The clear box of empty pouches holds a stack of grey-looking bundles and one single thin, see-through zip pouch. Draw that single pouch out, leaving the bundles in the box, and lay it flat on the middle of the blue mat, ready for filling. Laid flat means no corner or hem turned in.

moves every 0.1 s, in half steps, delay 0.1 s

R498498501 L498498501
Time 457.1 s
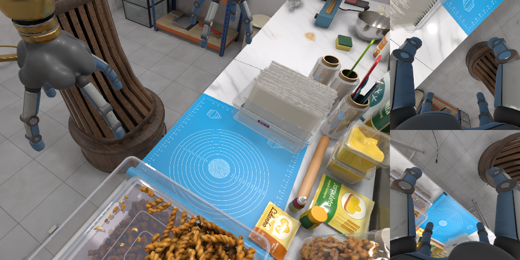C552 R438596332500600500552500585196t500390679i609500679m500609679r391500679e437537436 L523598436500600500448500415196t500610679i610500679m500390679r390500679e504534538

Ri503500499r497500499
Ri513500494r487500494
R497500500i523500489r477500489
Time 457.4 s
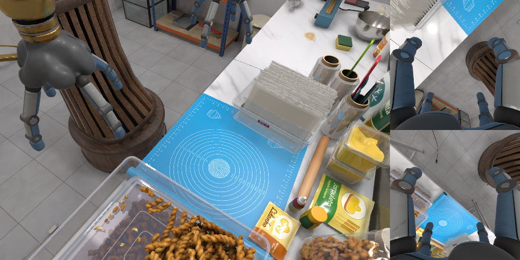C552 R438596333500600500552500585196t500390679i611500679m500609679r389500679e437537436 L523598436500600500448500415196t500610679i610500679m500390679r390500679e504534538

Ri526500486r474500486
Ri522500486r478500486
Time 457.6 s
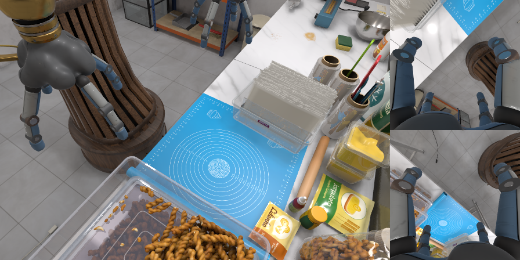C552 R438596332500600500552500585196t500390679i625500672m500609679r375500672e437537436 L523598436500600500448500415196t500610679i610500679m500390679r390500679e504534538

Ri516500488r484500488
hold
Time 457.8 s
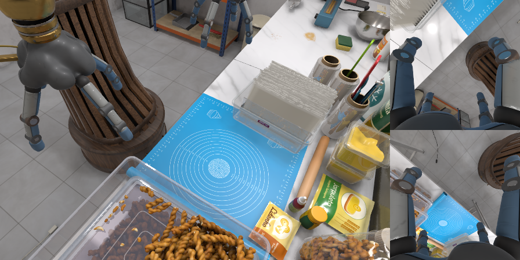C552 R438596332500600500552500585196t500390679i639500664m500609679r361500664e437537436 L523598436500600500448500415196t500610679i610500679m500390679r390500679e504534538

hold
R502498503t500501500
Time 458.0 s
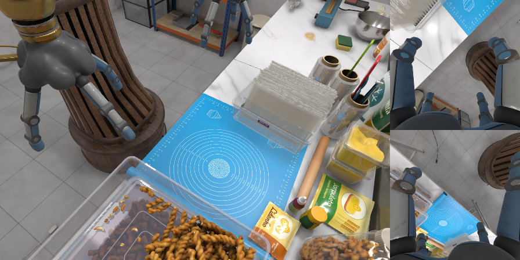C552 R438596332500600500552500585196t500390679i645500659m500609679r355500659e437537436 L523598436500600500448500415196t500610679i610500679m500390679r390500679e504534538

R527498508499500498500t500506500m500494500
R556500514498498497500t500511500m500489500
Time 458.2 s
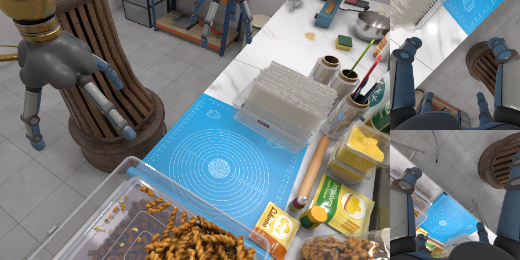C552 R439596333500600500553500585196t500391679i646500658m500609679r354500658e437537436 L523598436500600500448500415196t500610679i610500679m500390679r390500679e504534538

R580500520498498497500t500512500m500489500e524478520
R595500524498498494500t500509500m500489500e529474521
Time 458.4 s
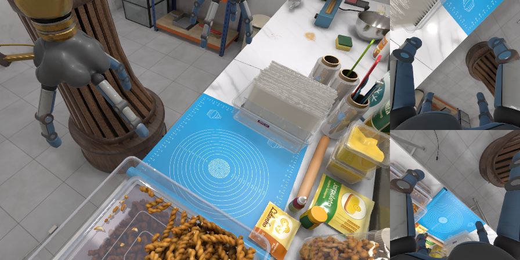C552 R449596335501600499552500586179t500401679i646500658m500599679r354500658e440534439 L523598436500600500448500415196t500610679i610500679m500390679r390500679e504534538

R602500524498498494500t500506500m500489500e527474521
R600500525497498495500t500505500m500489500e524476520
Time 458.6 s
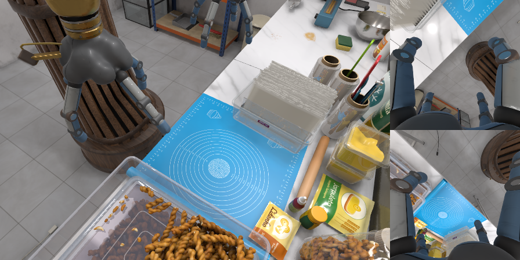C552 R461596337503600498551500586169t500405679i646500658m500593679r354500658e443531442 L523598436500600500448500415196t500610679i610500679m500390679r390500679e504534538

R599500523495498493500t500505500m500489500e523476518
R599500523497498492500t500507500m500489500e522476514
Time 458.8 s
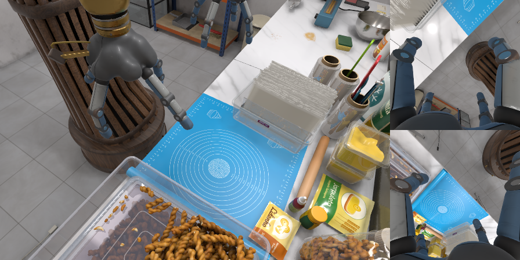C552 R470596339505600497551500586161t500408679i646500658m500588679r354500658e444530443 L523598436500600500448500415196t500610679i610500679m500390679r390500679e504534538

R599502523497498492500t500507500m500489500e521476510
R600502525496496491500t500508500m500489500e521478510
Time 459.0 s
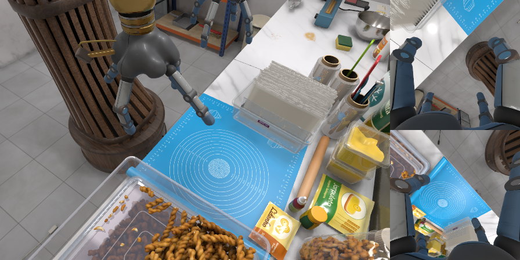C552 R484596342508600496550500587148t500413679i646500658m500580679r354500658e448526445 L523598436500600500448500415196t500610679i610500679m500390679r390500679e504534538

R600502525496496491500t500508500m500489500e522478507
R600502525496498491500t500508500m500489500e521478502 L497498500
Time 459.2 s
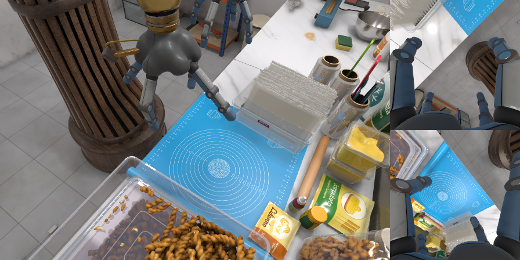C552 R496597345511599495549499587137t500418679i646500658m500574679r354500658e450524446 L523598436500600500448500415196t500610679i610500679m500390679r390500679e504534538

R599504523496498491500t500508500m500488500e520478498
R598504522494496492500t500508500m500488500e521480495
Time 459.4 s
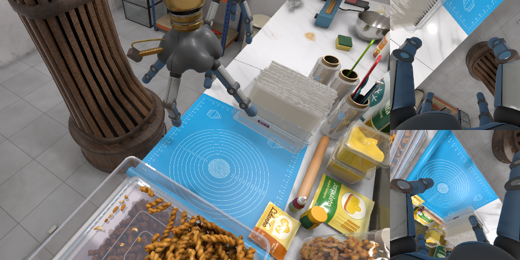C552 R507597348513599493548499588125t500423679i646500658m500567679r354500658e452521446 L523598436500600500448500415196t500610679i610500679m500390679r390500679e504534538

R596506523494496492500t500508500m500488500e520480493
R596508523495496489500t500509500m500487500e519480489
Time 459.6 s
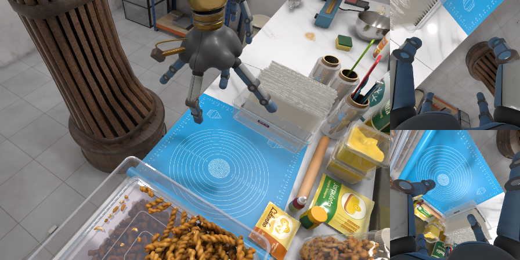C552 R519598350516598492547500588113t500428679i646500658m500560679r354500658e454519446 L523598436500600500448500415196t500610679i610500679m500390679r390500679e504534538

R599508523495496486500t500511500m500487500e519480485
R596510523495496489500t500512500m500487500e518482480
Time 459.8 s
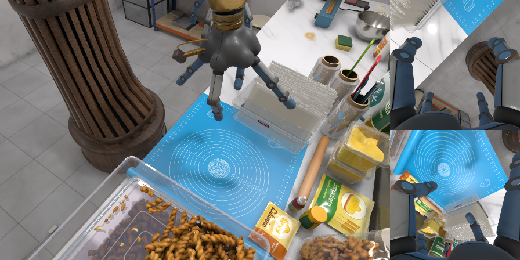C552 R530599353520598490545500589099t500434679i646500658m500552679r354500658e456517445 L523598436500600500448500415196t500610679i610500679m500390679r390500679e503534538

R593512521495498489500t500512500m500487500e517486476
R586512518494498487500t500513500m500487500e517486476
